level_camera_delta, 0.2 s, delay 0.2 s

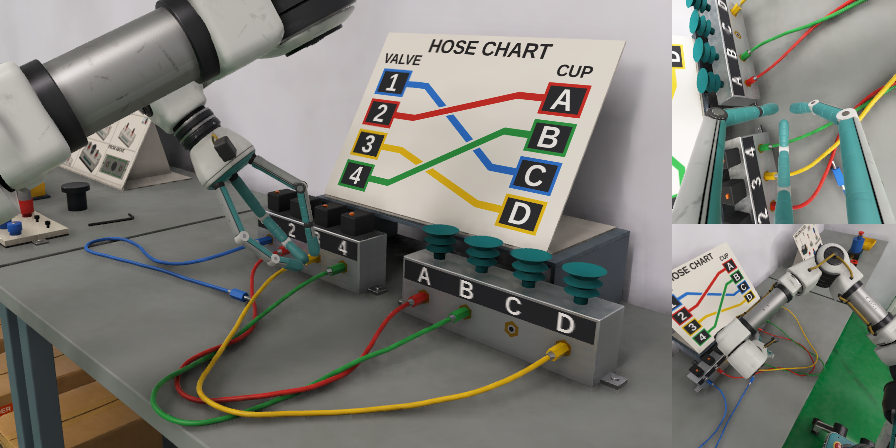R -42 316 901, 64 76 -12, -75 65 14, 19, tips 0 -16 199, 14 8 199, -14 8 200. Base. Camera 1230, 0 29 96, 100 -1 0

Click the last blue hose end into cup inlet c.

R405527569500539499500t500500500i500500500m500500500 B500500500
